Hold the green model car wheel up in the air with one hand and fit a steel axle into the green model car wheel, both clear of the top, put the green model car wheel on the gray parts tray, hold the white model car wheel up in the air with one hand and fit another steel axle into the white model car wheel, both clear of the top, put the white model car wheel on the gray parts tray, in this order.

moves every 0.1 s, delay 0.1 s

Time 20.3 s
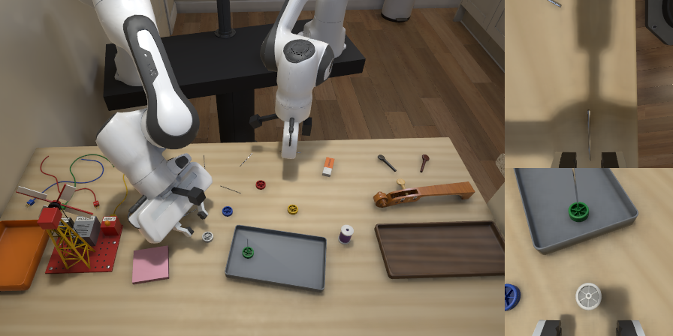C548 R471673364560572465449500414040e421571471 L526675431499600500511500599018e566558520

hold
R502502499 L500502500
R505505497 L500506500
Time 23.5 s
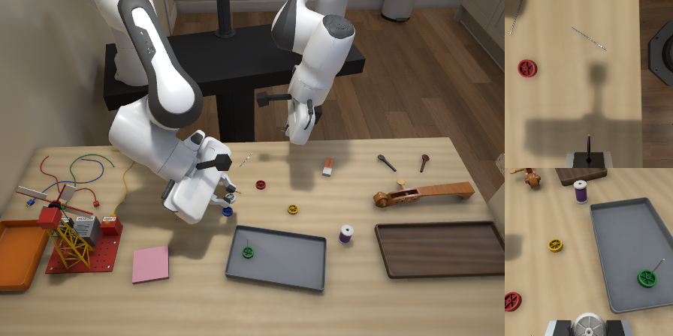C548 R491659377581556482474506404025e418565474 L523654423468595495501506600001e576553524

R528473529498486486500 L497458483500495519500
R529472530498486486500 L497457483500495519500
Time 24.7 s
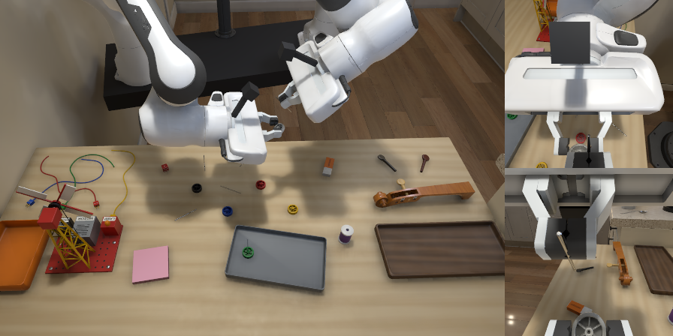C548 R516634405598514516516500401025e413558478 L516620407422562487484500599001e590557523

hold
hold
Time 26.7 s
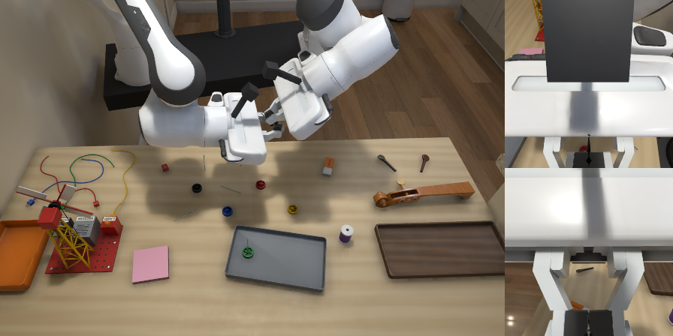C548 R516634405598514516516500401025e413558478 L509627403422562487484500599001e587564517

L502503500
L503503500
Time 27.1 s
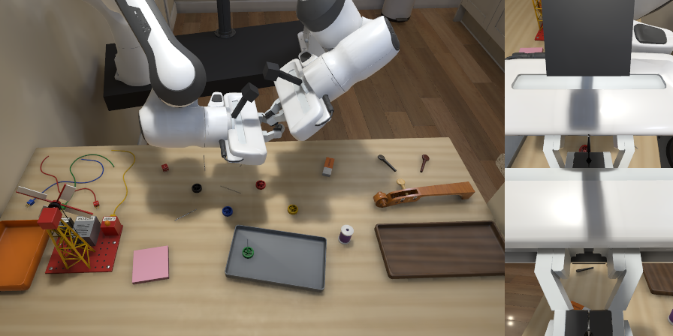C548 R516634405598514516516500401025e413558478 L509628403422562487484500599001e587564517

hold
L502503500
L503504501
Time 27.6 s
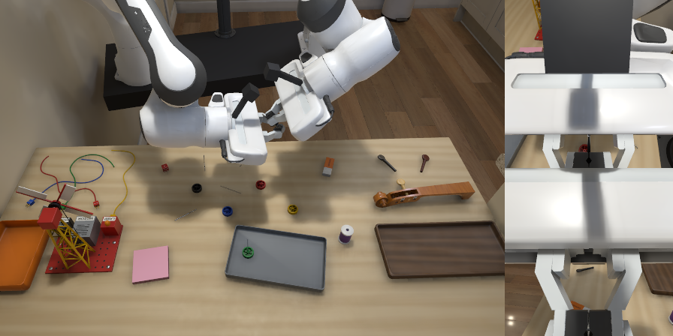C548 R516635405598514516516500401025e413558478 L510628404422561487484501599001e587564517

L505506500
L505507501
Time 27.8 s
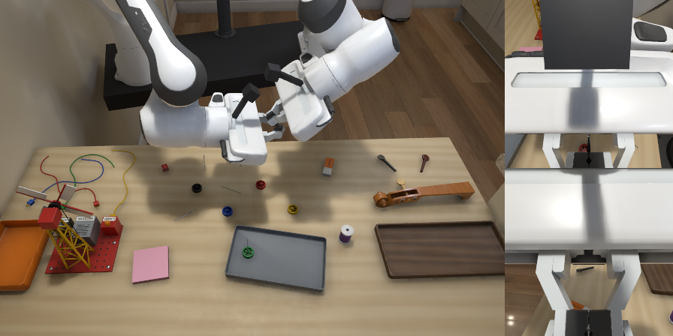C548 R516635405598514516516500401025e413558477 L510628404422561487484501599001e587564517

L506507501
L506507500
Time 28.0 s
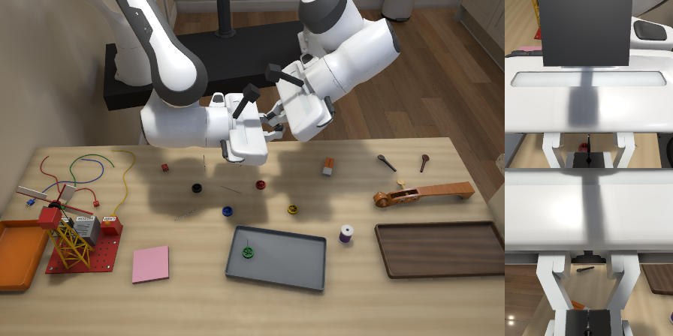C548 R517635405598514516516500401025e413558477 L510629404422561487484501599001e588564517

hold
hold
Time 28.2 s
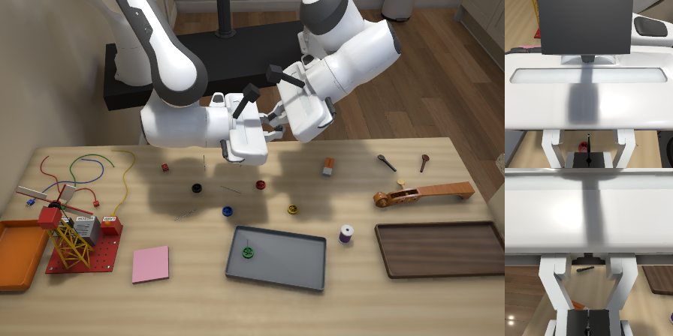C548 R517635405598514516516500401025e413558477 L511630404422561487484501599001e588564517

hold
L501502499
L499500499
L498498499
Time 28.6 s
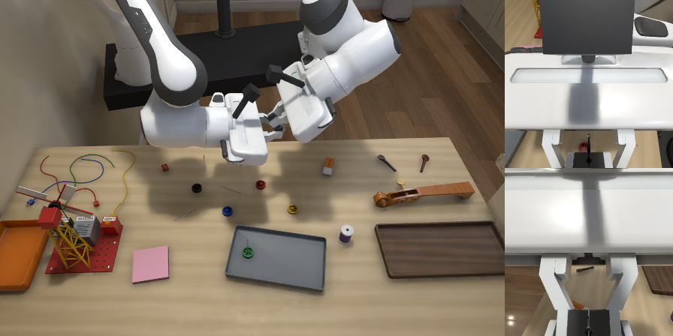C548 R516635405598514516516500401025e413558477 L510629404422561487484500599001e588564517

L497497499
L497497500
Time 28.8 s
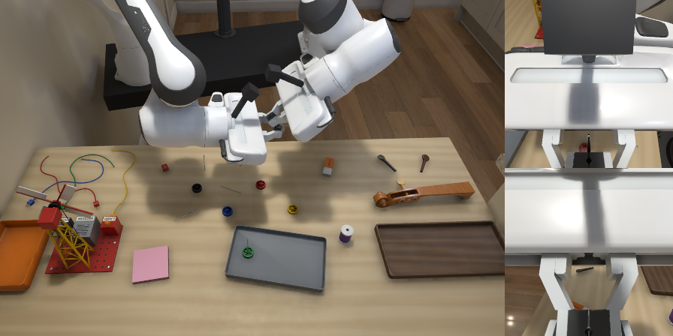C548 R516634404598514516516500401025e413558478 L510629403422562487484500599001e587564517

L497497500
hold
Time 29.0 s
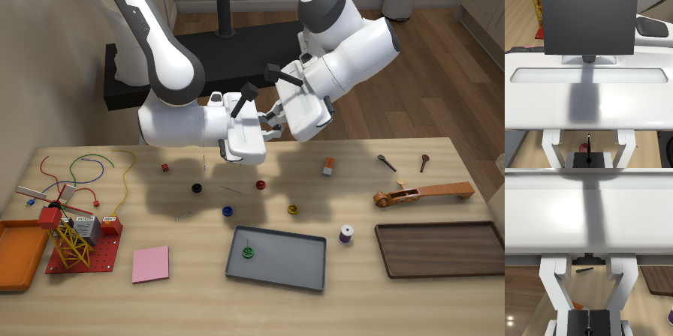C548 R516634404598514516516500401025e413558478 L510628403422562487484500599001e587564517

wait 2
L500500501500500500517
L501501501
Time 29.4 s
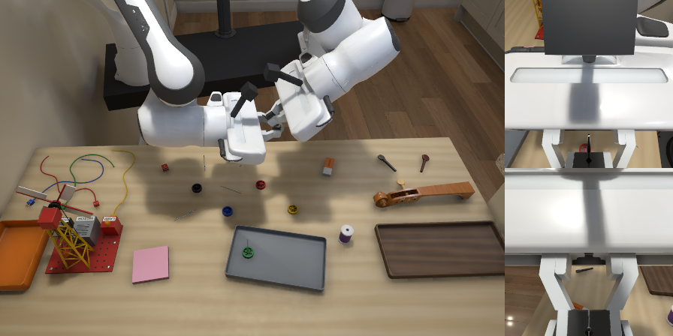C548 R516634404598514516516500401025e413558478 L510628403422562487484500599001e587564517

hold
hold
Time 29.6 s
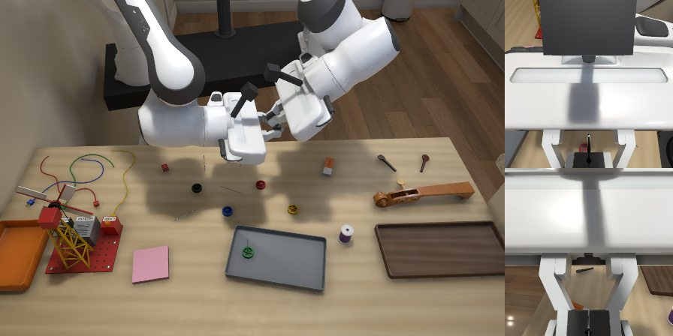C548 R516634404598514516516500401025e413558478 L510628403423562487484501599001e587564517

hold
hold
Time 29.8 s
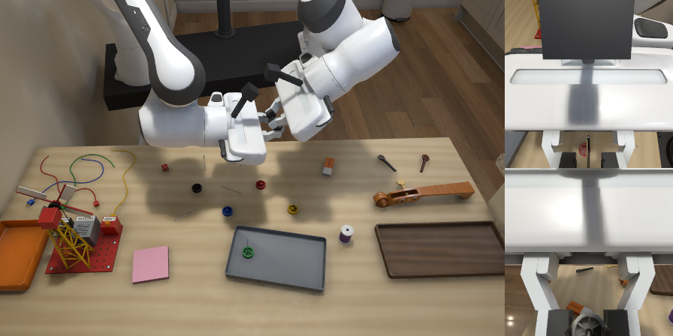C548 R516634404598514516516500401025e413558478 L510628403422562487484500599018e587564517

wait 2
L504498500
L508494501
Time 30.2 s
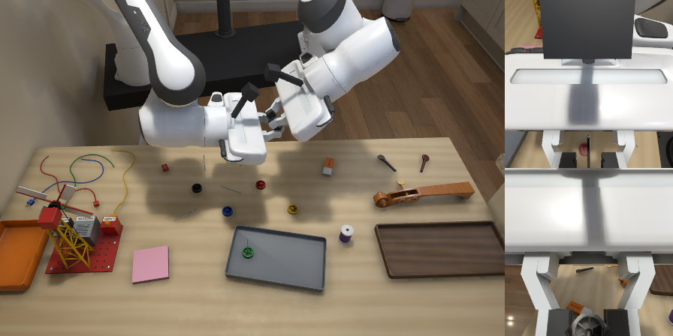C548 R516634404598514516516500401025e413558478 L510628403422562487484500599018e587564517

L516489504500499499500
R500500500499500500500 L520486509499498497500
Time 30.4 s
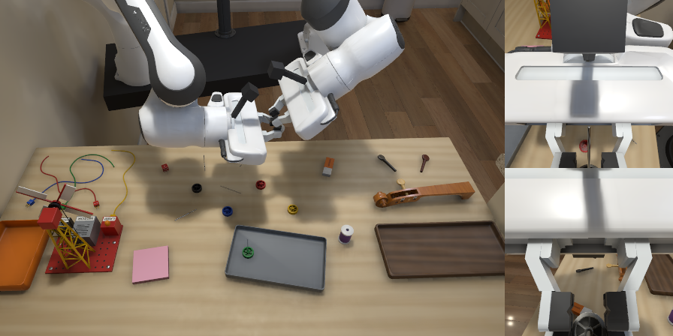C548 R516634404598514516516500401025e413558478 L512627404423562487484500599018e588563518

R500501498493500501500 L523485516498497492500
R500503495486501502500 L522488523498495488500
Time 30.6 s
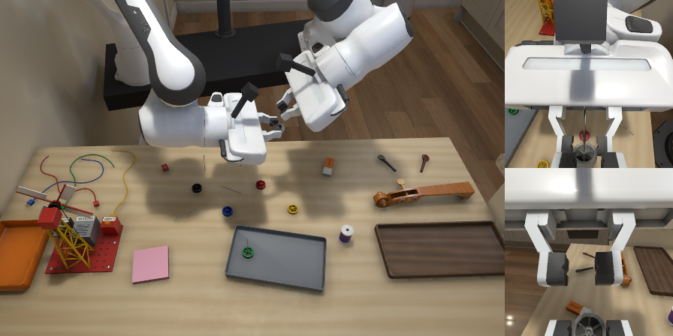C548 R516634404598514516516498401025e413558478 L517624406425564484481502598018e589559521

R500506491474501504500 L522490528497494486500
R500509488463500506500 L523492530496493484500
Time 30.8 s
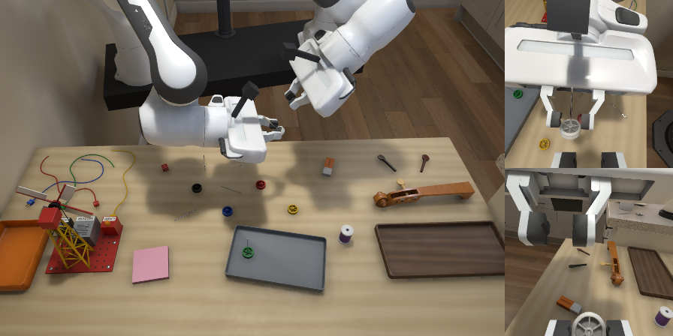C548 R516635403598517513516484403025e413558478 L522621412432571480477505597018e589552528

R500510486457499508500 L523492530496493483500
R500511485455498509500 L522492530497493483500
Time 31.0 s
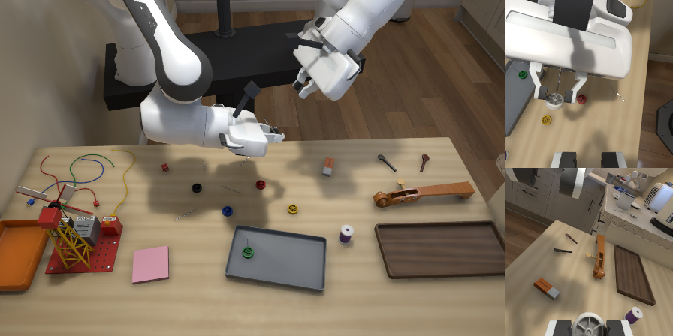C548 R516637400597524507518455413025e415558478 L527619419442578474473512596018e585543537

R500511485455496511500 L522492529497493484500
R500512485456495513500 L520493527497494486500
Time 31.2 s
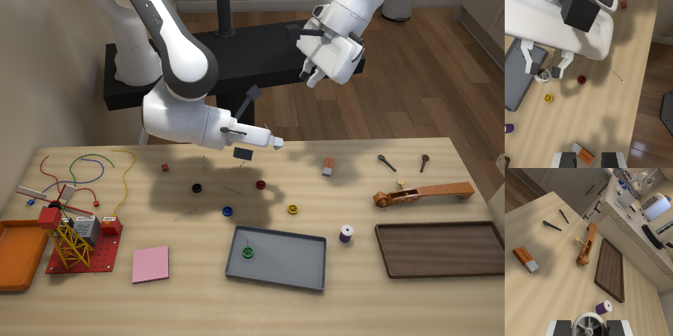C548 R516640396595531500523428434025e416558479 L532618426454583470469517594018e579537546

R499511484456494515500 L515494520498495489500
R500512485457492517500 L510497512499497492500
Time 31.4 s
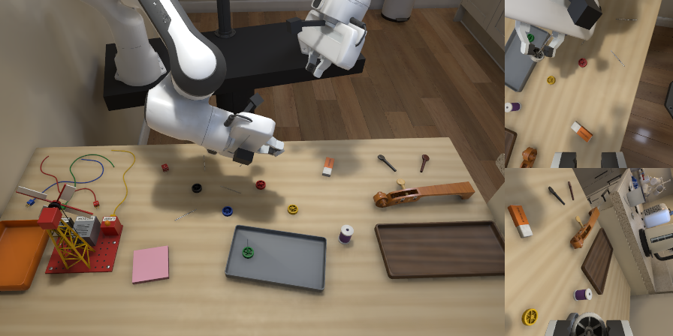C548 R516642393592538492532413463025e418558479 L536616431463586466467522592018e573532555

R500511485458490518500 L504499506
R500511485459489519500
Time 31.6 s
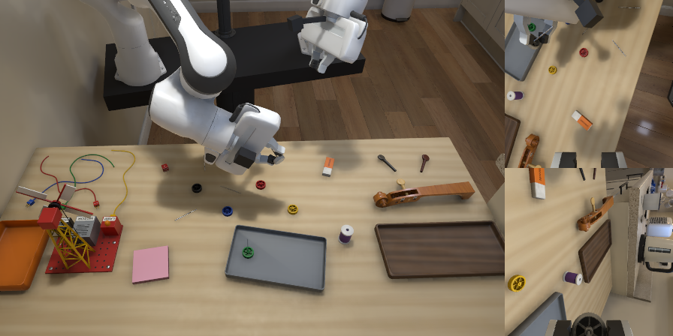C548 R516644390588545485545411496025e421559479 L537616433468588465466524591018e570531559

R499512485460488521500
R500512485461487522500
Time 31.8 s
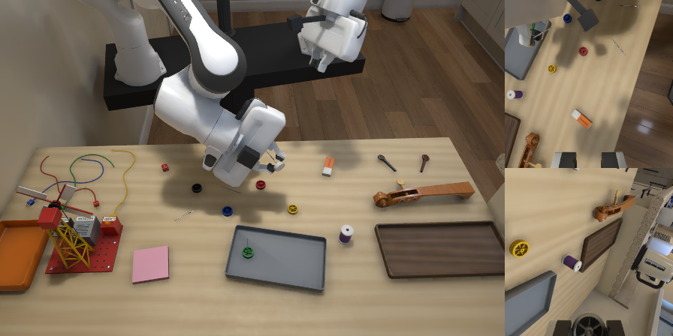C548 R516647386583551478555422528025e424561479 L537616434468588465467524591018e569531559

R500511485463485524500
R499512485464484526500e520512501
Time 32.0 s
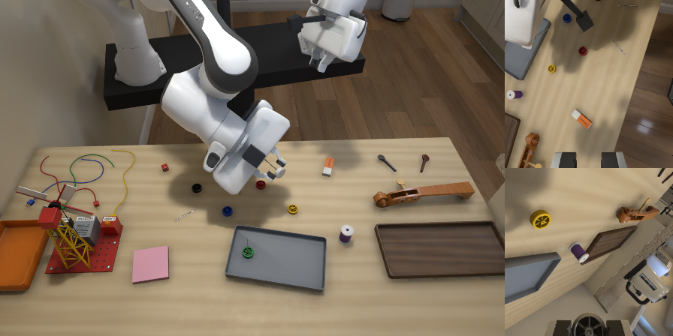C548 R516649383577556471561444556025e427563479 L537616434468588465467524591018e569531559

R499511485465483527500e520514502
R500511485467482528500e519515501
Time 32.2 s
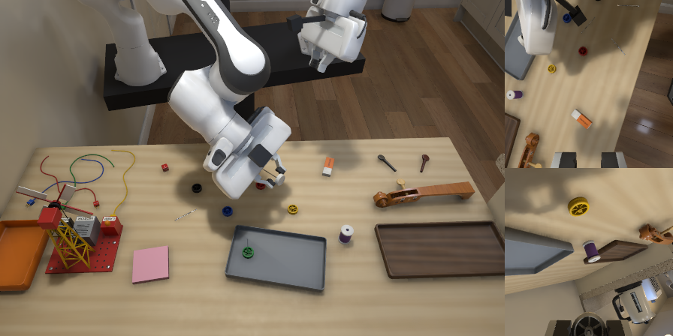C548 R516652380571561465560475576025e431565480 L537616434468588465467524591018e569531559

R499512485470481529500e519517501
R499511485471480530500e520517502
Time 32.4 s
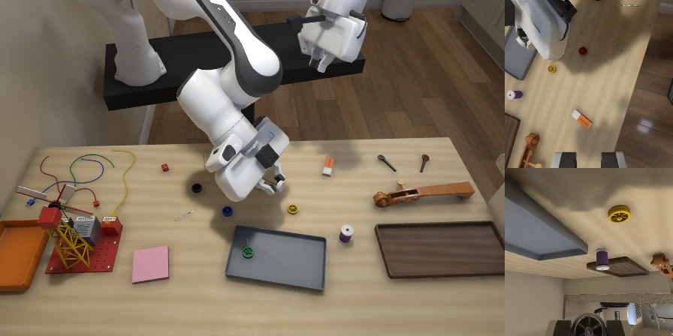C548 R515654376563566459550507586025e435568480 L537616433468588465467524591018e569531559

R500511485472479531500e523518505
R500511485474478533500
